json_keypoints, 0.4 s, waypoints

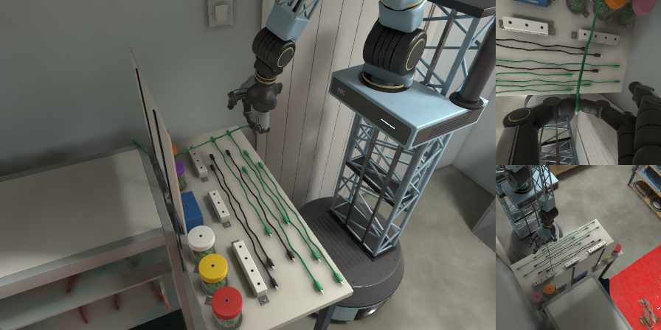R 480 -103 1059, 7 -25 -97, -6 -97 25, 5, tips 0 -17 160, 30 95 176, 0 12 162, -30 96 176. Camera 910 665 1678, -36 -65 -67, -88 47 1
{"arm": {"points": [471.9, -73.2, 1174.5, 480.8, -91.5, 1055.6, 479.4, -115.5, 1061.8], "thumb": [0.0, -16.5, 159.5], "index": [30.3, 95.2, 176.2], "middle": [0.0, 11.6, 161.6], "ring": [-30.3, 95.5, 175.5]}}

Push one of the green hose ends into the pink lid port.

{"arm": {"points": [436.7, -27.3, 1245.6, 439.6, -60.3, 1129.9, 439.2, -79.0, 1136.9], "thumb": [0.0, 0.8, 147.8], "middle": [0.0, -16.3, 142.3], "ring": [-30.3, 95.2, 175.6]}}
